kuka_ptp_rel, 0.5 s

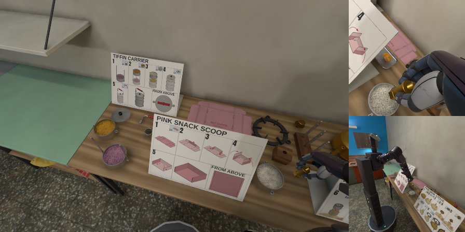R joints 24 117 -80 122 -71 -3 172, 266 -418 262, -2 15 -99, 100 -4 -2, 11, tips 13 28 104, 19 52 105, 5 52 105, -8 35 47, -18 35 43. Torso joints 862. Base. Camera 125 -10 757, 62 -5 -78, -8 -100 0

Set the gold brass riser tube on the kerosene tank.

PTP_REL {A1 34.29, A2 -11.80, A3 -17.55, A4 -13.74, A5 15.53, A6 21.97, A7 -32.74}
GRIP(0.0)
SET_thumb({thumb_x -1.5, thumb_y -0.2, thumb_z -0.7})
SET_ring({ring_x -1.0, ring_y 0.9, ring_z 0.3})
